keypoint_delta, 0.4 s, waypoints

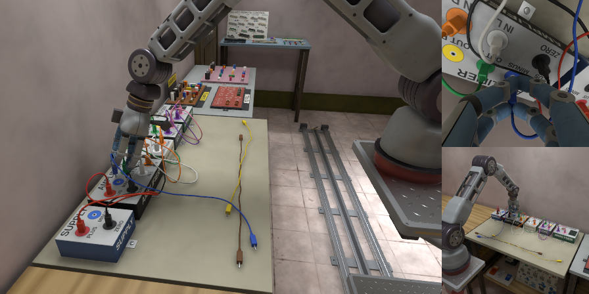R -244 401 621, -35 92 -16, 39 -1 -92, 0, tips 18 -2 147, 18 7 148, -18 3 146, -18 -13 146. Base. Camera 514, 1 49 87, 100 -2 0

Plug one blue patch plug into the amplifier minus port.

R501514500498500505502500497t500534473i500451457m500455460r500547465 B500500500
